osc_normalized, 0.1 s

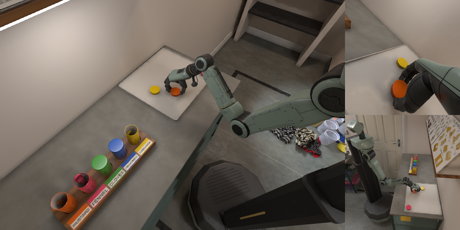R 580 260 25, 0 0 -100, 62 78 0, 53, tips 20 19 148, 31 91 150, 8 91 150, -13 48 78. Base. Camera -76 526 822, 52 -20 -83, -31 -95 4

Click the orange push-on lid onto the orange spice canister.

[-0.003, -0.001, 0.003, 0.000, 0.000, 0.000, 0.36, 0.001, 0.019, -0.011, 0.000, -0.019, -0.007, -0.001, -0.015, -0.008, 0.000, 0.000, -0.008, 0.000, 0.000, 0.000]
